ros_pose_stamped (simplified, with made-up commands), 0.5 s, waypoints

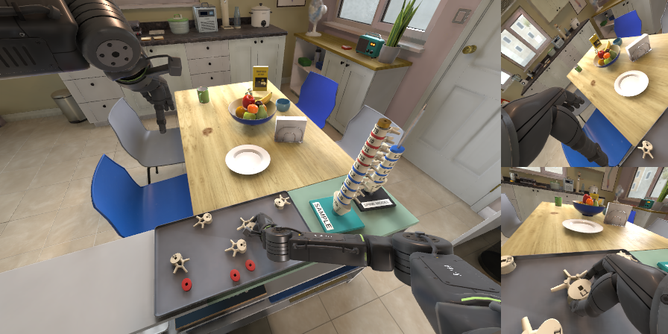R 483 -63 25, 23 48 -85, 91 -42 0, 22, tips 13 15 104, 12 62 105, 6 37 61, -8 34 54, -18 33 49. L 556 120 434, 0 0 -100, -100 0 0, 81, tips 13 10 103, 18 -89 104, 3 -90 105, -11 -90 102, -24 -88 86. Base. Head -8 44. Camera 135 -11 663, 71 -10 -70, -14 -99 0
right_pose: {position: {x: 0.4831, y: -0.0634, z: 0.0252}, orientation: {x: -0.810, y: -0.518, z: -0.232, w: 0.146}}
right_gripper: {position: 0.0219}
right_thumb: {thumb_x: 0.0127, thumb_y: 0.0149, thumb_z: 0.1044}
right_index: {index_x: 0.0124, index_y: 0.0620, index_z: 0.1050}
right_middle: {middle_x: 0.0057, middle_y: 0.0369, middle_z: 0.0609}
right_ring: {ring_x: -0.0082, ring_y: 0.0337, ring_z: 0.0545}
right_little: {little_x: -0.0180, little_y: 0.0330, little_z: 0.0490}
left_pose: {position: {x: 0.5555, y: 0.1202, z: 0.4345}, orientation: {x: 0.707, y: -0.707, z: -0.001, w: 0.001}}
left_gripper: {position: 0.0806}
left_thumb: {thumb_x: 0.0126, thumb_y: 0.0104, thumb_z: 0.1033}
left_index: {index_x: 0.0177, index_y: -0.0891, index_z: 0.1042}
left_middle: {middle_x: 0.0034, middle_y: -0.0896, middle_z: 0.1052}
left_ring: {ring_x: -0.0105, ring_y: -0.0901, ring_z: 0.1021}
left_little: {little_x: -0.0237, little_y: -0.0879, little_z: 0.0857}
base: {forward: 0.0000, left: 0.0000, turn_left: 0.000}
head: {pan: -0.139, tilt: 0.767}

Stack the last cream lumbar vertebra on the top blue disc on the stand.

right_pose: {position: {x: 0.4841, y: -0.0649, z: 0.0577}, orientation: {x: -0.810, y: -0.518, z: -0.232, w: 0.146}}
right_gripper: {position: 0.0069}
right_thumb: {thumb_x: 0.0137, thumb_y: 0.0341, thumb_z: 0.1003}
right_index: {index_x: 0.0143, index_y: 0.0437, index_z: 0.1010}
right_middle: {middle_x: 0.0057, middle_y: 0.0369, middle_z: 0.0560}
right_ring: {ring_x: -0.0082, ring_y: 0.0337, ring_z: 0.0510}
right_little: {little_x: -0.0172, little_y: 0.0330, little_z: 0.0461}
left_pose: {position: {x: 0.5556, y: 0.1206, z: 0.4344}, orientation: {x: 0.707, y: -0.707, z: -0.001, w: 0.000}}
base: {forward: 0.0000, left: -0.0001, turn_left: 0.000}
head: {pan: -0.157, tilt: 0.762}
